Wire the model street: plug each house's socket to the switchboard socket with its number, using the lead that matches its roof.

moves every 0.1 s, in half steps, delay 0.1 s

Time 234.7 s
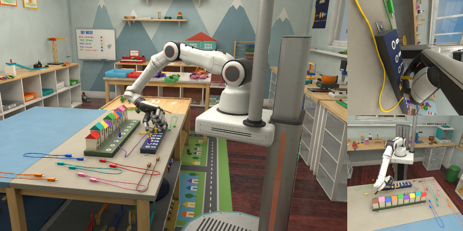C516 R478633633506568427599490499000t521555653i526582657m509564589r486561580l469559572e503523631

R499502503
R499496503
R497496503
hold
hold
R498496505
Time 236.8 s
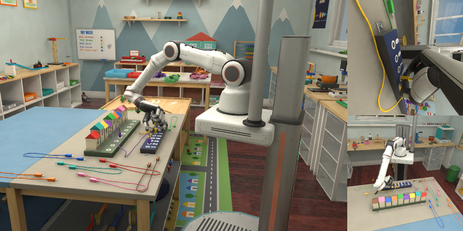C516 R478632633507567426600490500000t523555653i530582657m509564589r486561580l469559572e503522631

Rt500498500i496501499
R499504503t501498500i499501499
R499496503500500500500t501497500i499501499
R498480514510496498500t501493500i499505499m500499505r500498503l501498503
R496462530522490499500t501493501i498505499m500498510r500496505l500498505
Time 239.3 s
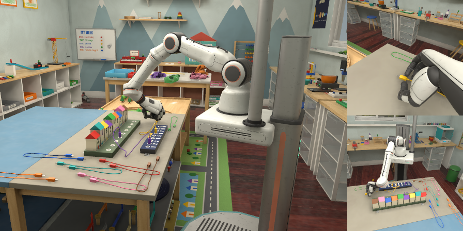C516 R471635706496588547600499509008t524546654i525589657m509561605r486557594l470555584e503512626

R502504504
R510504507t501503499i501497499m500500499r500501499
R517506510t500501500i500498500m500500501r499500500
R520510511t501504499i501496499m500500499r500500498l500501499
R516516511499502503500t500499501i500500501m500500501r499500500l500501500
R510522507
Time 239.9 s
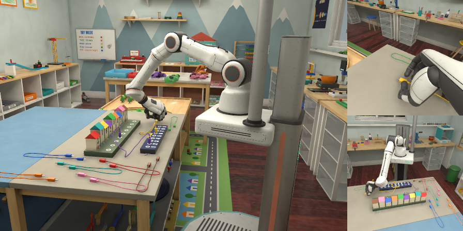C516 R475636708496588547600500509004t525548654i526586656m509561604r486557593l470556584e505511628

R503526503r500500501l500500501
R499524503
R496522502
R498516501
R498512501
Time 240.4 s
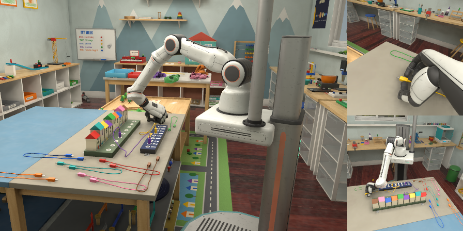C516 R475642708496588547600500508006t524546655i525587657m509561605r486557594l469556585e504515629

hold
Ri499500500
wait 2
R499506503499498498500t500505500i501495500
hold
R499506503500500500500
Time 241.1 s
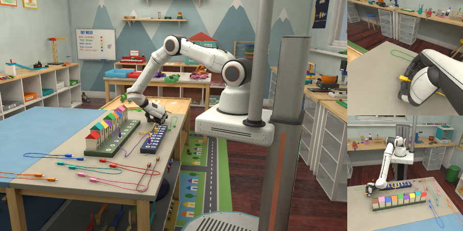C516 R475642708496588547600500509001t525550654i526583657m509561605r486557594l469556585e504515629

Rt499503500i500495500
Rt500500499i500498499
Rt501504497i501494497m500500496r500501496l501500497
R501506502500498500500t501509495i502491494m500499495r500500496l501501496
Rt501508497i501493496r500500496
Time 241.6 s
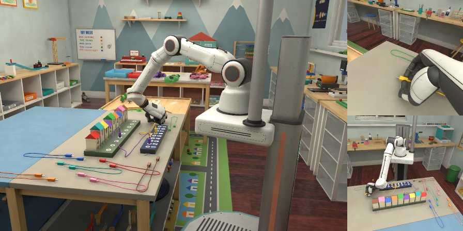C516 R475642708495588547600500510000t525551653i526581656m509561602r486557591l470556582e504515629

Rt500505499i500495499m500500495r500500496l501501496
Rt500503499i500497499m500500495r500500496
Rr500501496l501501497
Rt501505499i501495498m500500496r500501496l500501497
R499488503497504503500t501504499i501496498m500500496r500501496l500501497
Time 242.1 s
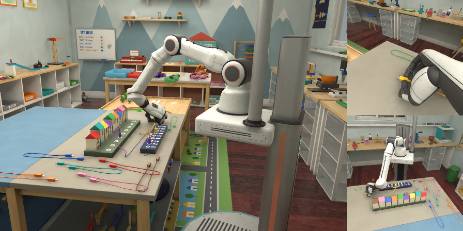C516 R475642708495588547600500510000t525551654i526581656m509561595r486558585l470558577e504515629

R499460503493510510500m500500496r499501496l500501497
R498424505490518517500m500501497r499501496l500501497
R498396505488526527500t501505498i501494497m500502498l500501497
R500378504485530535500t501507497i501493497m500502498r500502498
R500374504482530539500i501492496m500502498
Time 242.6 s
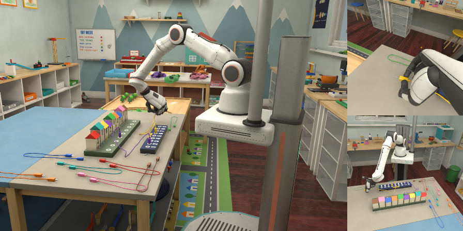C516 R475620707485590542598520491000t525551654i526581656m509563590r486559580l469559573e514496628

R500378504482530539500t501509496r500502499
R500376504483530540500t501510496i502491495
R500378504486528541500
R502380504486526543500t501510496i502490495
R500380504487524545500
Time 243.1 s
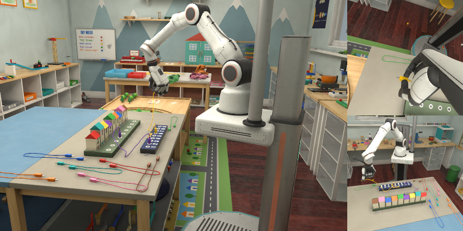C516 R474587707462584537577552463000t525552654i526581656m509564589r486561579l469559572e533475623

R502380504487522545500
R496378502488520547500
R490382498489518549500
R472394486487514550500
R451412469484508549500
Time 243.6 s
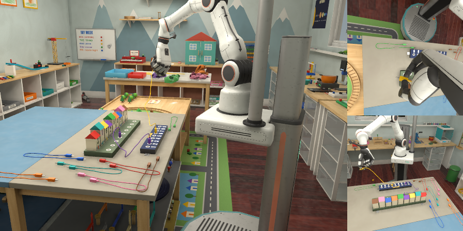C516 R470554705436566539541573445000t525552654i526581656m509564589r486561579l469559572e550462614

R433436449481504546500
R429462429477502541500
R436492410471500537500
R453520398466502532500
R467540392462504528500
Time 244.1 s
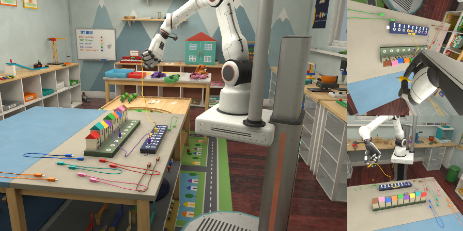C516 R453545684417548530512567427000t524552654i526581656m509564589r486561579l469559572e554458607

R475550391460506524500
R481554393460506522500
R480556391459508521500
R480556391462510517500
R482558390462510513500
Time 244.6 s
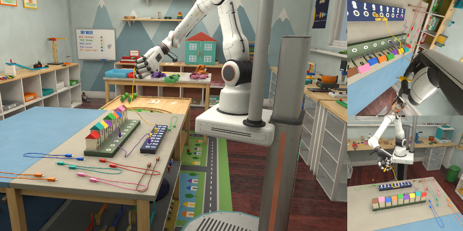C516 R446558653411540523493539408000t524552654i526581656m509564589r486561579l469559572e555457603

R483558387461510511500
R481558388465510509500
R479560389468508506500
R478564392469508503500
R477572403472510501500
